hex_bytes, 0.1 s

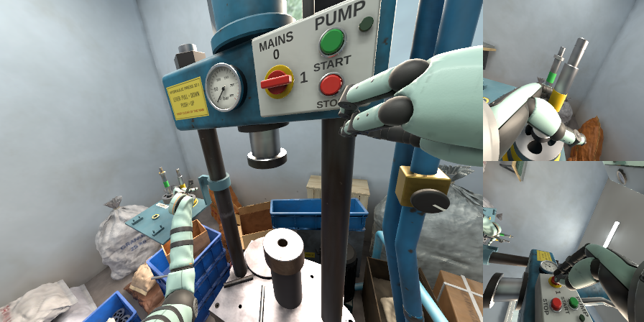R 99 37 149, -5 23 97, -85 -52 7, 0, tips 11 35 104, 18 42 105, 4 42 105. L -316 341 684, 25 31 92, 95 11 -30, 67, tips 14 1 105, 18 -79 106, 3 -79 105. Base. Head 43 10. Camera 1310, -6 34 94, 99 17 0

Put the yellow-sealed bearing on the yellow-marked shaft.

800800800800800800FFF8008008008008008008008008007D27F570C7F27EE80D290800800800800800800800800800800800800800800
